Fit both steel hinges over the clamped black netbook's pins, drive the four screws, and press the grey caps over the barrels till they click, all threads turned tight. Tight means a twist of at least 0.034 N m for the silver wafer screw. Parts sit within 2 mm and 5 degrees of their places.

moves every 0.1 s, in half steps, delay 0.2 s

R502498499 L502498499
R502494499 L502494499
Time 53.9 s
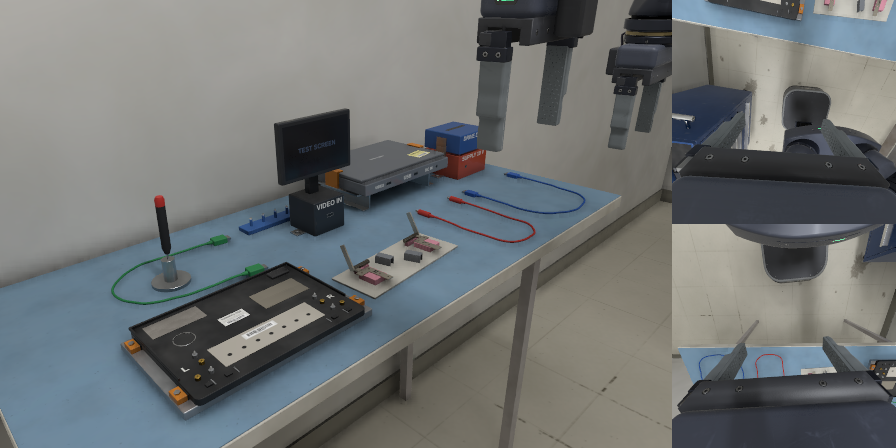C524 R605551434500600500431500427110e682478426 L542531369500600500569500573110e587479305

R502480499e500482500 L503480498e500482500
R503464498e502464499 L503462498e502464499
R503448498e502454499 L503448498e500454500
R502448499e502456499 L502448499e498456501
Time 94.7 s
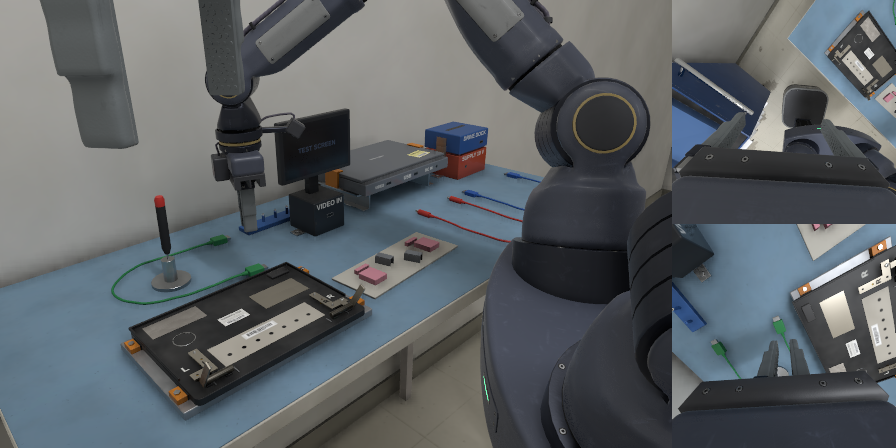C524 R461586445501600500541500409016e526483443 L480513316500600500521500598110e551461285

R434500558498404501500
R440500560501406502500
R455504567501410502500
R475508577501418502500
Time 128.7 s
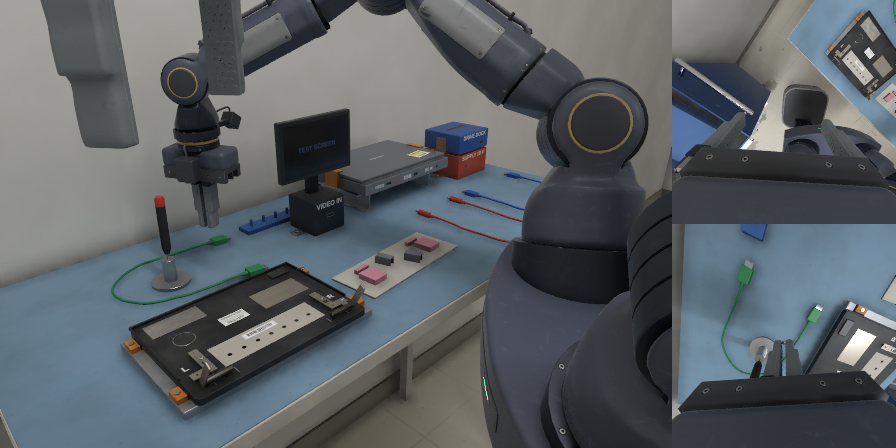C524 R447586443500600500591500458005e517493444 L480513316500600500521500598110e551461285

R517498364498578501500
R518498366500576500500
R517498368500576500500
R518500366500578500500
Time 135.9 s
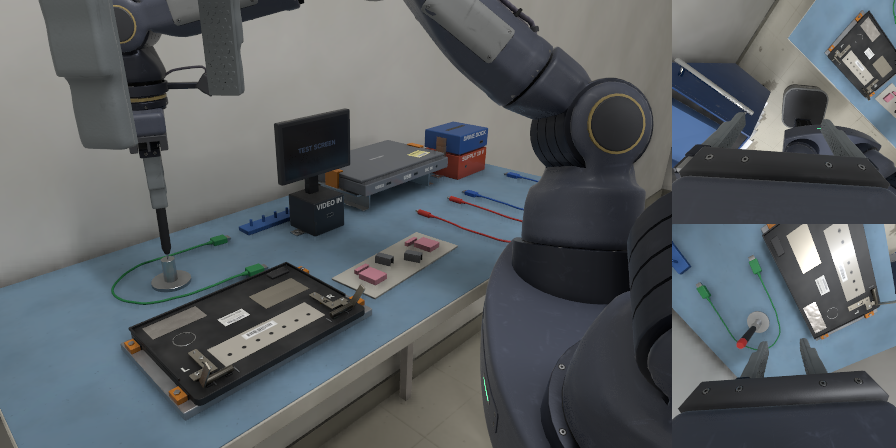C524 R435565426501600500539500408045e512491425 L480513316500600500521500598110e551461285

R492498530500476500500
R498498508
hold
R502498499501500502500
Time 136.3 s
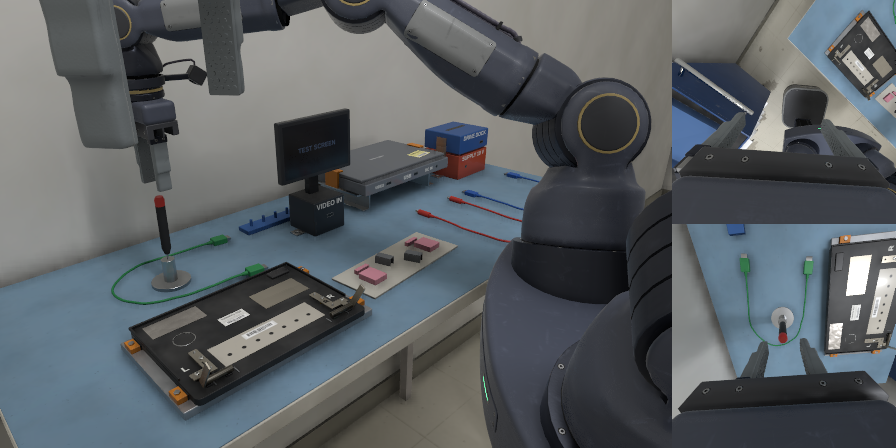C524 R430565439500600500568500427045e508499431 L480513316500600500521500598110e551461285

hold
hold
hold
hold
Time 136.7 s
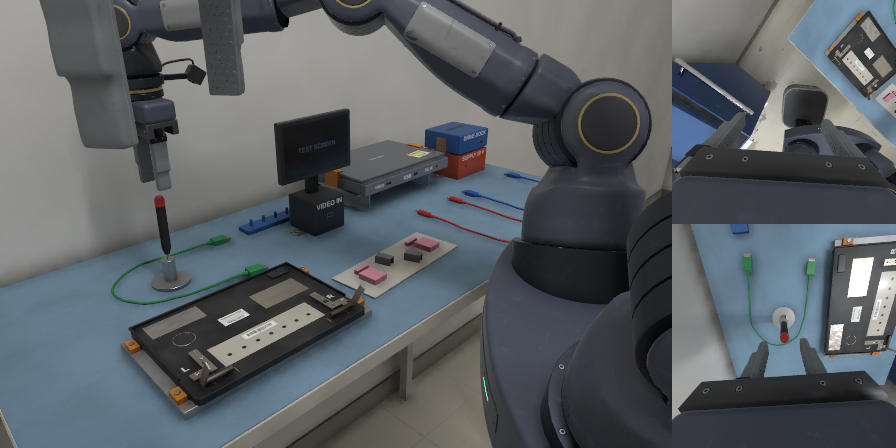C524 R430565439500600500569500427045e508499431 L480513316500600500521500598110e551461285

hold
R502500499
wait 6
R504504500
R504510500
R504518500499500503500
R504528500500500504500
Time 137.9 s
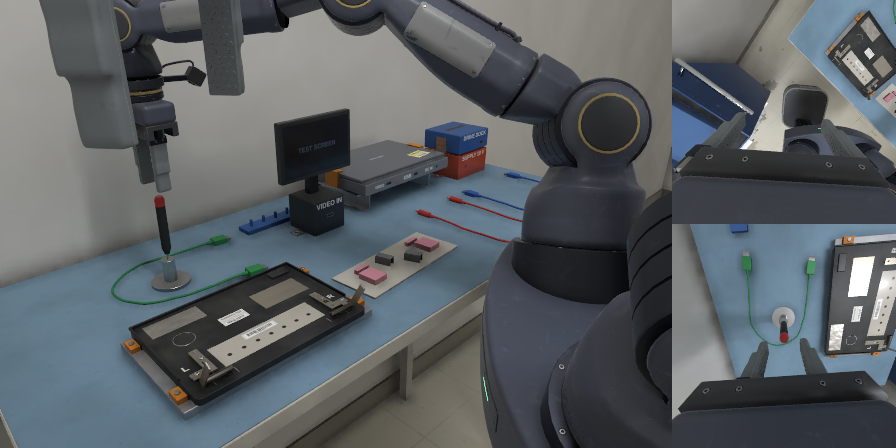C524 R430566439500600500569500427045e508499431 L480513316500600500521500598110e551461285

R503538501
R503546501
R501554502
R502556499
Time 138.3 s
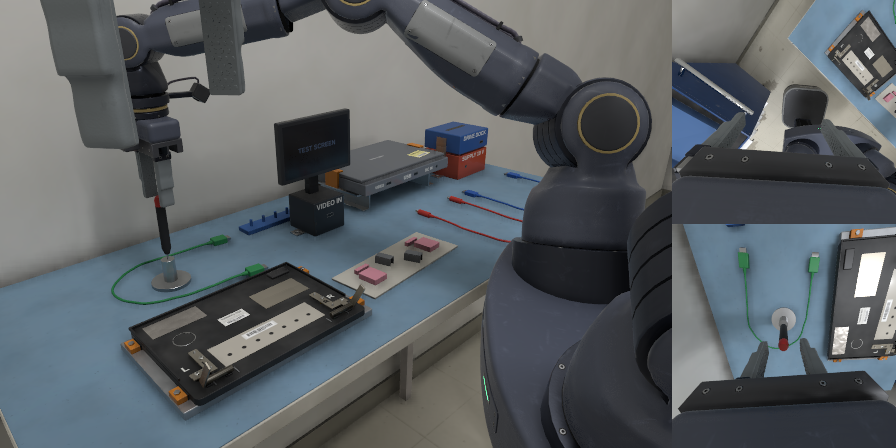C524 R430573439498600500569502427045e508499432 L480513316500600500521500598110e551461285

R502548499
R500534500
R501522502
R503510501
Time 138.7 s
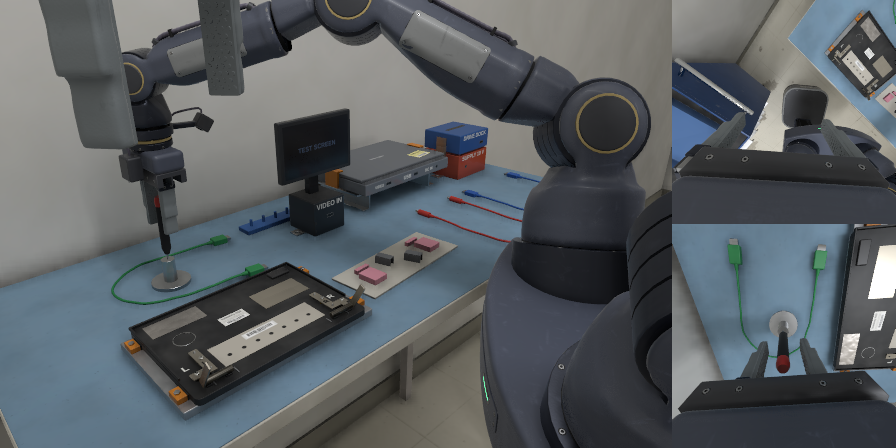C524 R430584439498600500569502427045e506502433 L480513316500600500521500598110e551461285

hold
hold
hold
R502498499500500500460
R502498499500500500460
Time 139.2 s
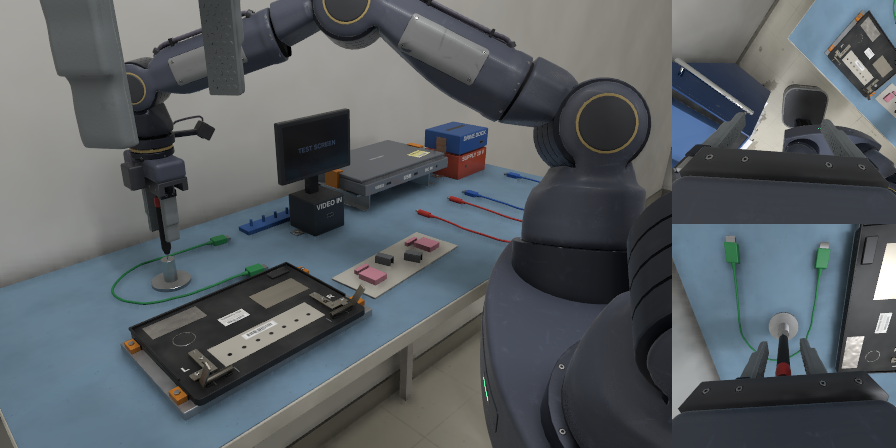C524 R430586439498600500569502427045e506504433 L480513316500600500521500598110e551461285

R503498501500500500460
R503498501500500500460
hold
hold
hold
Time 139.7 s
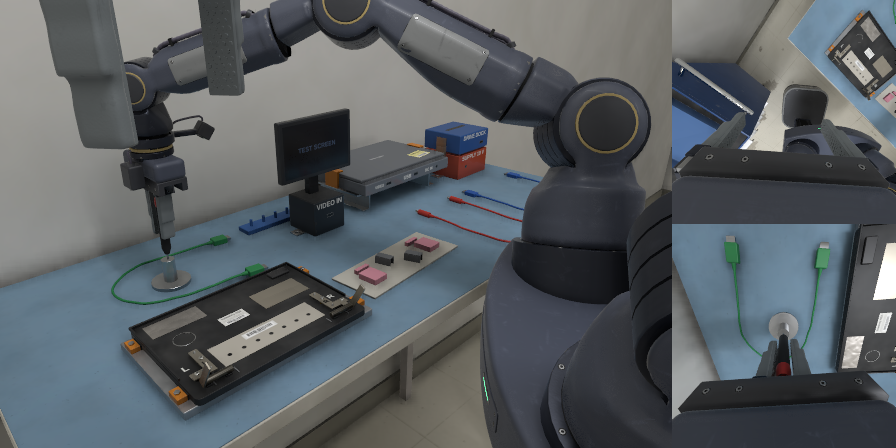C524 R430586439498600500569502427015e506504433 L480513316500600500521500598110e551461285

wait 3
R502494499
R503484501
R503464501
R504446500
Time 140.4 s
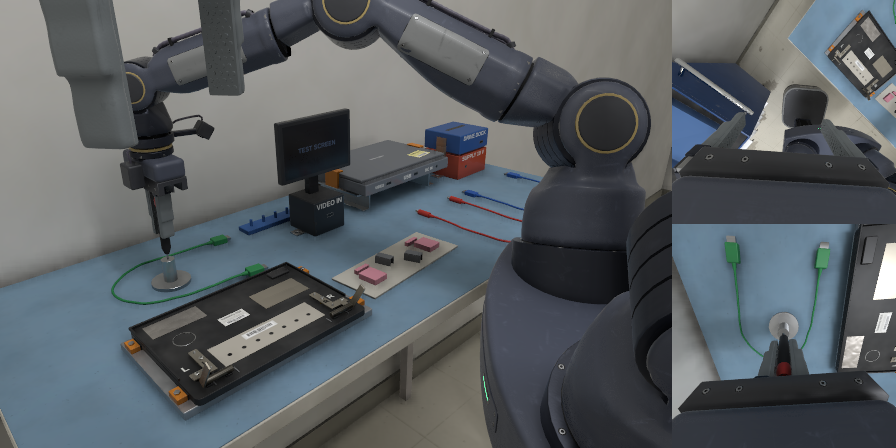C524 R430586439498600500569502427015e506504433 L480513316500600500521500598110e551461285

R503434498
R503430498
R508438498500494500500
R516452496500486500500
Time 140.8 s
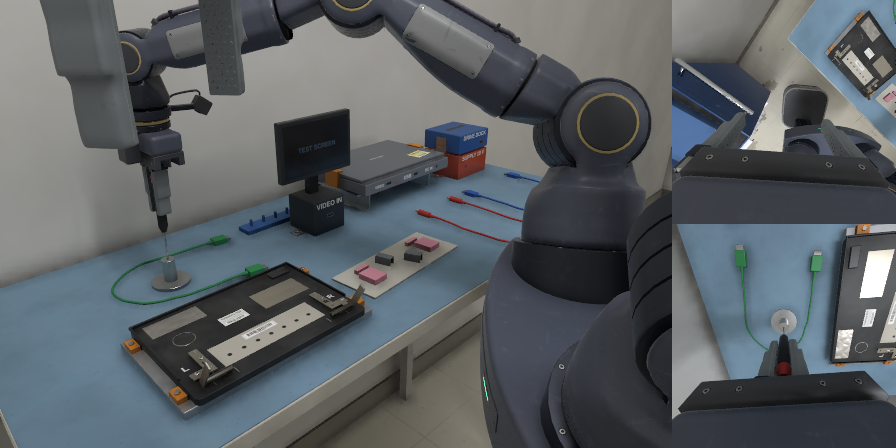C524 R430574439498600500569502427015e508500432 L480513316500600500521500598110e551461285

R537472488500462500500
R561488477502434499500
R585494467502406499500
R597496460502390499500
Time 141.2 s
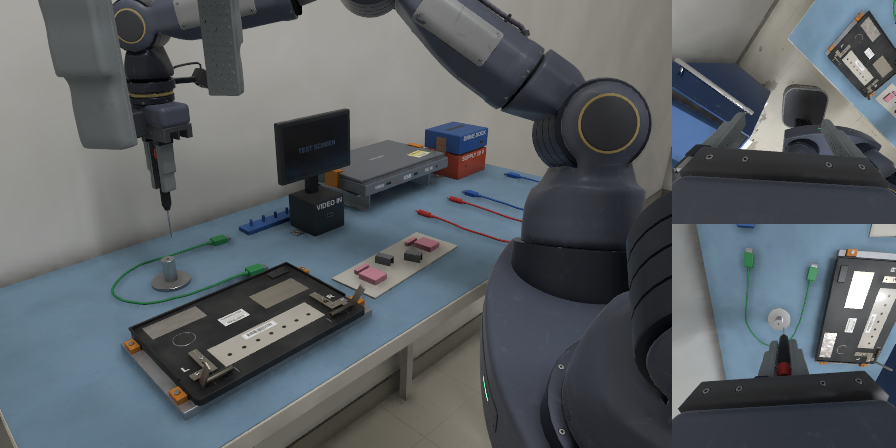C524 R435566437498600500582502442015e512493433 L480513316500600500521500598110e551461285

R605498458502382499500
R603500459501382497500
R603500459501382497500
R604498457501380497500
